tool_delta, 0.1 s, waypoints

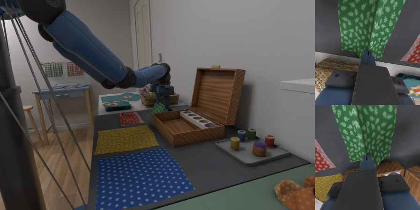R 44 266 1032, 5 100 2, 96 -5 28, 2. L -4 268 1194, 4 100 1, -96 5 -28, 2. Base. Camera 332, -1 24 97, 100 4 0

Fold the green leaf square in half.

R499504482506500502501 L499496481495501502498 B500500500
